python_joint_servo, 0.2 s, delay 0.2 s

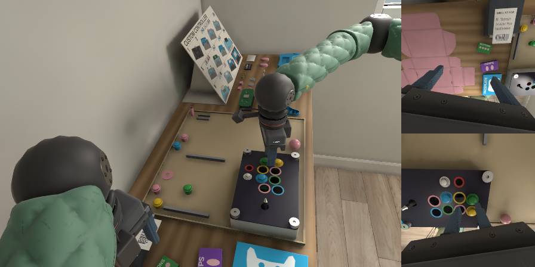R joints 86 37 -84 114 -92 94 46, 684 -59 889, 0 0 -100, 51 -86 0, 32. L joints 106 62 -93 105 100 -98 43, 741 394 1044, 0 0 -100, 0 -100 0, 110. Torso joints 550. Base. Camera 514 460 1447, 46 -61 -65, -84 -52 -11
right.servo_j([1.493, 0.640, -1.471, 1.983, -1.613, 1.644, 0.798])
right.gripper.move(0.032)
left.servo_j([1.854, 1.081, -1.631, 1.826, 1.743, -1.716, 0.753])
left.gripper.move(0.110)
torso.move(0.550)
base.move(0.000, 0.000, 0.000)

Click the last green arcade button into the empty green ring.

right.servo_j([1.509, 0.499, -1.469, 1.783, -1.620, 1.650, 0.684])
left.servo_j([1.855, 1.081, -1.631, 1.827, 1.743, -1.716, 0.755])
